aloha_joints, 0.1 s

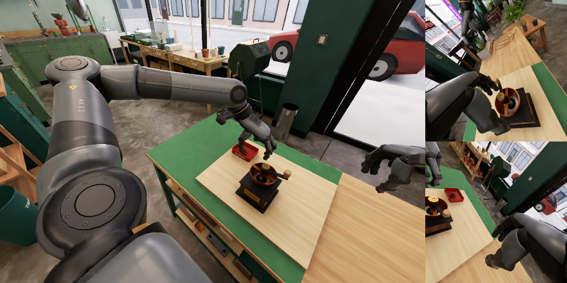R joints 78 71 -62 102 -97 63 -155, 568 -99 1136, 0 -1 -100, 90 44 -1, 42, tips 17 18 124, 26 75 125, 6 76 125, -13 40 67. L joints 83 94 -80 122 123 -48 -35, 505 206 1080, 1 -1 -100, -34 94 -1, 70, tips 17 -4 123, 28 -90 125, 6 -90 124, -13 -40 66. Torso joints 706. Camera 114 56 1469, 57 49 -66, 66 -75 0
[1.441, 1.645, -1.397, 2.131, 2.145, -0.840, -0.618, 0.73, 0.017, -0.004, 0.123, 0.028, -0.090, 0.125, 0.006, -0.090, 0.124, -0.013, -0.040, 0.066, 1.356, 1.238, -1.076, 1.784, -1.691, 1.102, -2.697, 0.43, 0.017, 0.018, 0.124, 0.026, 0.075, 0.125, 0.006, 0.076, 0.125, -0.013, 0.040, 0.067, 0.706]

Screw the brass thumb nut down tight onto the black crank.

[1.437, 1.788, -1.390, 2.210, 2.122, -0.822, -0.514, 0.73, 0.018, -0.003, 0.123, 0.027, -0.091, 0.125, 0.006, -0.089, 0.124, -0.013, -0.040, 0.066, 1.356, 1.238, -1.076, 1.784, -1.691, 1.102, -2.697, 0.44, 0.017, 0.018, 0.124, 0.026, 0.075, 0.125, 0.006, 0.076, 0.125, -0.013, 0.040, 0.067, 0.706]
